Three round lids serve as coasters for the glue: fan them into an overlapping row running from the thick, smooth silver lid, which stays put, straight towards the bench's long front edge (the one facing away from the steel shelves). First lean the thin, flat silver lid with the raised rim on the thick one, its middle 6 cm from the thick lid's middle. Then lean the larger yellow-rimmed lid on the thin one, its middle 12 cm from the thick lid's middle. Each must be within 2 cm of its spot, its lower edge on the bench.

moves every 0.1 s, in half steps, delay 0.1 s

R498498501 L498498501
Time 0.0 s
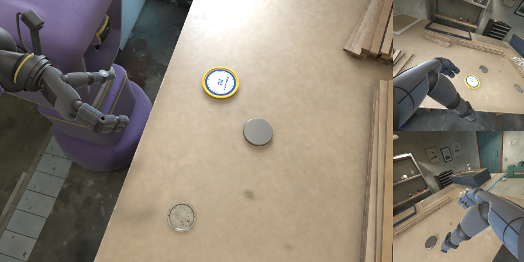C568 R462611310581553523528498404083t517489604i526592607m507592607e355611289 L485629420486563423403476498083t517511604i526408607m507408607e477641514

R496492501 L496492501
R494480502e495478506 L494480502e500496492
R492464502499500498500e490456509 L492464502499500498500e497486490
R490450503e489440513 L492452502e493474490
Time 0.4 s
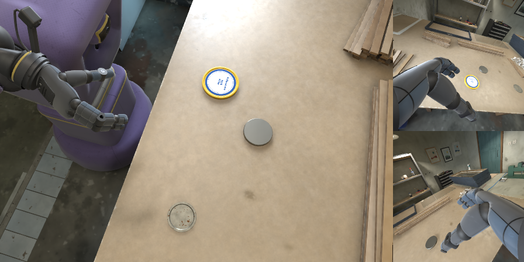C568 R462607310581553523529498404083t517489604i526592607m507592607e353607290 L485625420486563423403476498083t517511604i526408607m507408607e477639513

R492444502e492436515 L497446503e492466488
R498446501e494436514 L499444502e492464488
R500448500e496438514 L500448500e491464490
R498454501e497444511 L498454501e490466495
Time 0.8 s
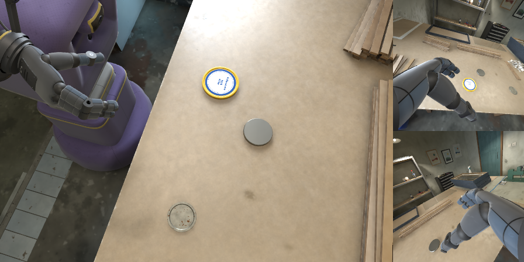C568 R461596310581553523529498404083t517489604i526592607m507592607e351593293 L484614420486563423403477498083t517511604i526408607m507408607e475631511

R498458501e498448509 L498458501e490468495
R498460501e498450507 L498460501e490470495
R498458501e500448508 L500458500e492470494
R498456501e500446508 L501456502e491470492
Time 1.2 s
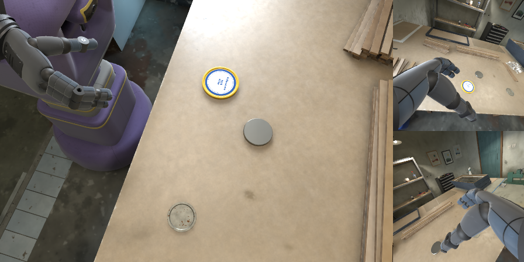C568 R461587310582553523529498404083t517489604i526592607m507592607e350582295 L485605420486563423403477498083t517511604i526408607m507408607e473623509

R500456500e502446508 L501458502e491470492
R502462499e502446508 L500462500e492472494
R502476501e503456503 L500474500e493482496
Re506476500 L502488499501500502500e498496492
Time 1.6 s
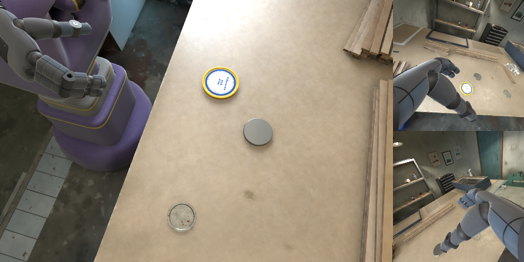C568 R462580310582553523529498404083t517489604i526592607m507592607e349572296 L485598420486563423403476498083t517511604i526408607m507408607e471617508

R500498500501500502500 Le502504493
hold
hold
hold
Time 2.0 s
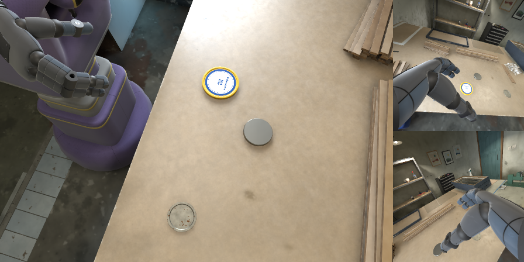C568 R463580310581554523529499404083t517489604i526592607m507592607e350571296 L486598420486563424403475498083t517511604i526408607m507408607e472618507

hold
R497496497499502498500
R495498483499504498500
R492502465501506498500
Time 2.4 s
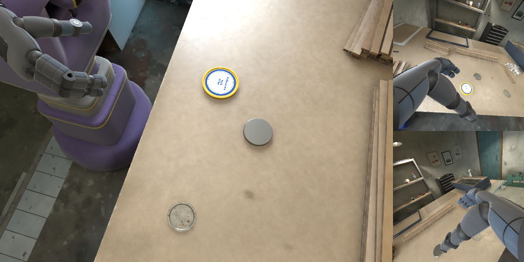C568 R462580308582553522527498404083t517489604i526592607m507592607e350572296 L485598420486563424403476498083t517511604i526408607m507408607e472618507

R488508445501510498500
R486514429501514498500
R483522413501518496500
R480534402501520498500
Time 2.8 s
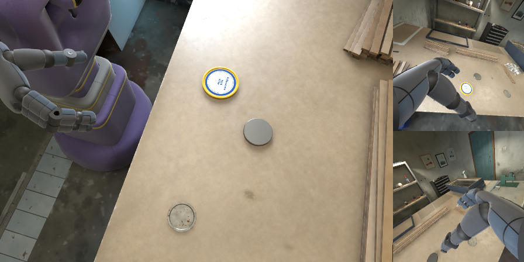C568 R460583293585551515518499402083t517489604i526592607m507592607e347580291 L485598420486563424403476498083t517511604i526408607m507408607e472618507

R478548396502520499500
R480564395502522501500
R484580401503522503500
R487594410504520505500
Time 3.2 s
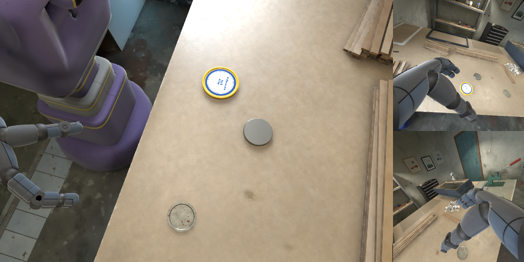C568 R456597270586551502502501400083t517489604i526592607m507592607e345596284 L485598420486563424403476498083t517511604i526408607m507408607e472618507

R492606423502518508500
R502616441501514510500e519588480
R511624459501512512500e530598481
R519624480499508513500e542598488
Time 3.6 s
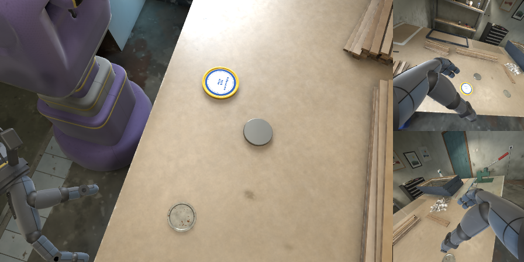C568 R456622255582557494491503400083t517489604i526592607m507592607e349615279 L485598420486563424403476498083t517511604i526408607m507408607e472618507

R526622497498504515500e544594494
R536608517496500514500e552590500
R542600531496496514500e556584505
R543584542493494512500e555570509
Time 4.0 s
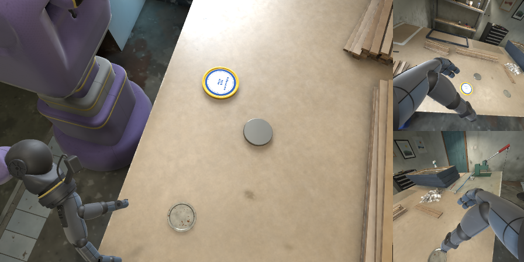C568 R463648256575566493490500400083t517489604i526592607m507592607e358633279 L485598420486563424403476498083t517511604i526408607m507408607e472617507

R543574548493492510500e553560512
R541558548492494509500e549550513
R536546546493494506500e546542514
R531532541493494504500e537532512
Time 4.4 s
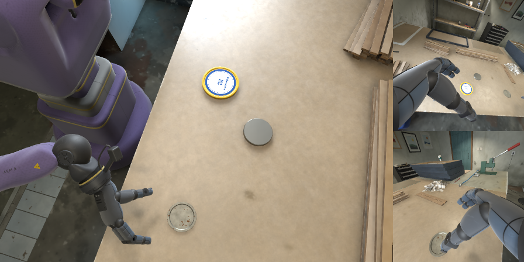C568 R473662266571570493495494400083t517489604i526592607m507592607e369643281 L485598420486563424403476498083t517511604i526408607m507408607e472618507

R522522533495494504500 L497498503
R513512523497496503500
R505504511
R499500504
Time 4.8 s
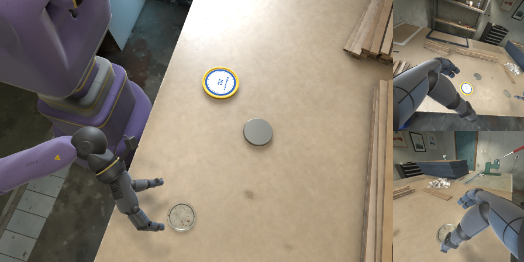C568 R477666270569572493498492400083t517489604i526592607m507592607e373647283 L485598420486563424403476498083t517511604i526408607m507408607e472618508

hold
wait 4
R497494503
hold
R496494501
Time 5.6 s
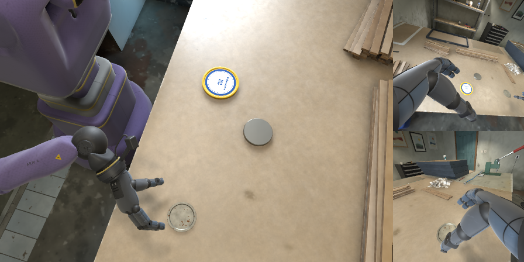C568 R476666271569572493498492400083t517489604i526592607m507592607e373647283 L485598420486563424403476498083t517511604i526408607m507408607e472618508

hold
hold
R512504497
R522512489
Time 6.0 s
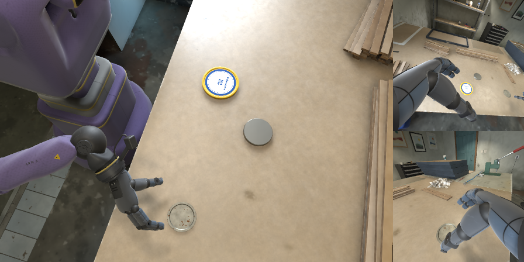C568 R476666270569572493498492400083t517489604i526592607m507592607e373647283 L485598420486563424403476498083t517511604i526408607m507408607e472618508

R531526485498498501500
R535542484
R532556489
R523560493499500498500e521526517
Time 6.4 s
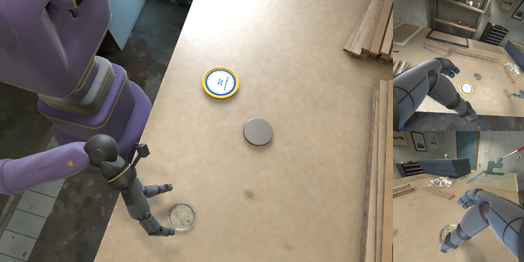C568 R484674267569572493499491400083t517489604i526592607m507592607e379653286 L485598420486563424403476498083t517511604i526408607m507408607e472618508

R512552497
R506536498
R502520501
hold
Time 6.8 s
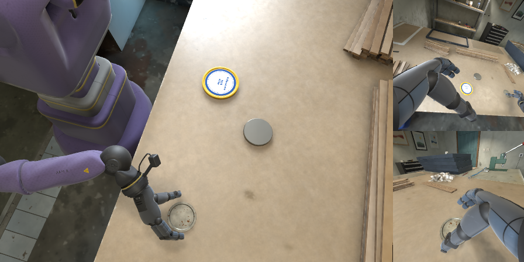C568 R487684266570572493499491400083t517489604i526592607m507592607e381656288 L485598420486563424403476498083t517511604i526408607m507408607e472618508

hold
R496496501
hold
R498502501
R502506501
R502508501
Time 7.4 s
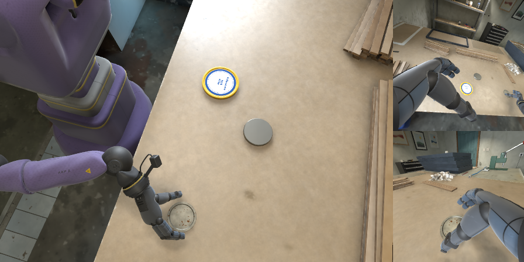C568 R487685266570571493499491400083t517489604i526592607m507592607e381657288 L485598420486563424403476498083t517511604i526408607m507408607e472618508

R503506503
R501508504
R501508502
R500508500
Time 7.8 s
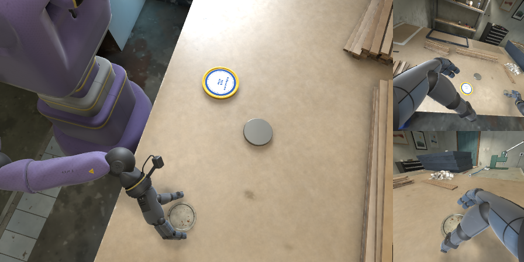C568 R488688266569572493499491400083t517489604i526592607m507592607e382658289 L485598420486563424403476498083t517511604i526408607m507408607e472618508

R500508500
R501508502
R499508502
R499510502
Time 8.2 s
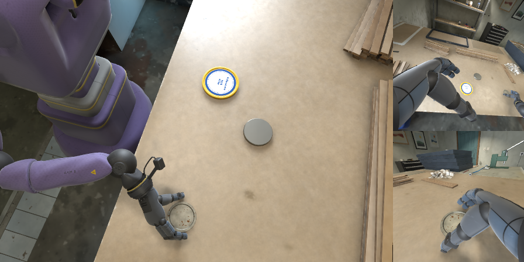C568 R488690266570571493499491400083t517489604i526592607m507592607e382659290 L485598420486563424403476498083t517511604i526408607m507408607e472618508

R498496501
hold
Rt497501500
Rt499500500
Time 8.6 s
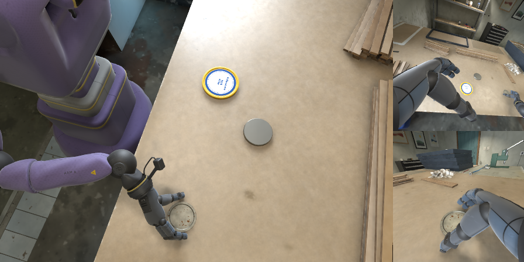C568 R488690266570572493499491400083t518489604i526592607m507592607e382659290 L486598420486563424403476498083t517511604i526408607m507408607e472618508

hold
Rt499500500
Rt499505502i500494500m500494500
R499498502t499512502i500488500m500488500
R501500502500502500500i500488500m500488500
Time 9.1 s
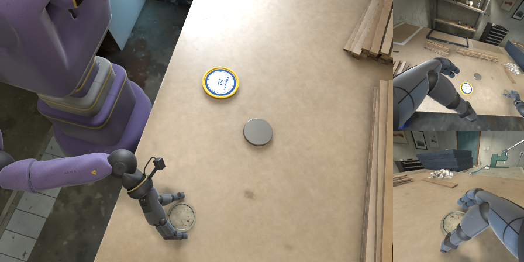C568 R488690266570571493499491400080t518491605i526587607m507587607e382659290 L485598420486563424403476498083t517511604i526408607m507408607e472618508

Rt499514501i500488500m500488500
Rt499512500i500488500m500488500
Rt498511500i500495500m500501500
R498502501t498505500i500495500
